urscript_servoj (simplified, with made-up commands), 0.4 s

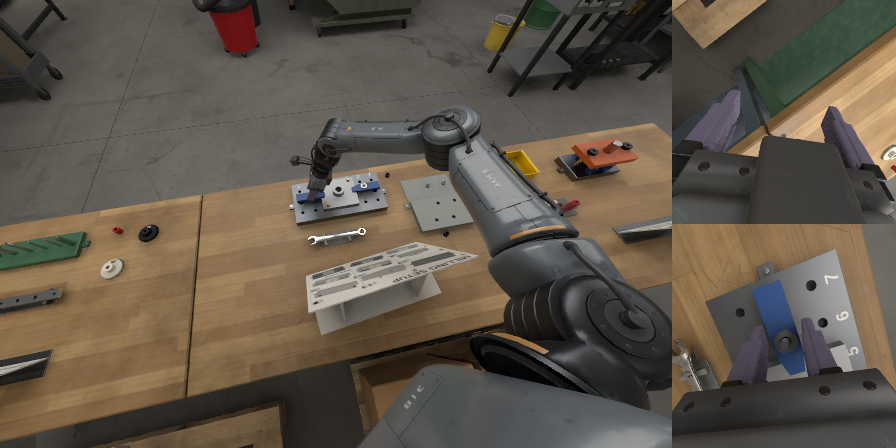R joints 83 39 -111 64 -47 13 -109, 637 -294 78, 21 27 -94, 77 -64 -1, 39. L joints -14 -3 32 132 15 -99 62, 314 474 120, 27 22 -94, 91 28 32, 94. Torso joints 463. Base. Head -41 63. Camera 207 -42 776, 34 -30 -89, -66 -75 0
right: servoj([1.4570, 0.6786, -1.9331, 1.1234, -0.8120, 0.2324, -1.9061])
right: rq_move(150)
left: servoj([-0.2433, -0.0468, 0.5656, 2.3023, 0.2705, -1.7286, 1.0856])
left: rq_move(0)
set_torso([0.463])
set_base([0.000, 0.000, 0.0000])
set_head([-0.7222, 1.0994])

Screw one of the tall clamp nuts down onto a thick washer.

right: servoj([1.4914, 0.7040, -1.9315, 1.1522, -0.8445, 0.2371, -1.9075])
left: servoj([-0.2442, -0.0469, 0.5636, 2.3025, 0.2703, -1.7279, 1.0877])
set_base([0.000, 0.000, 0.0003])
set_head([-0.7198, 1.0995])
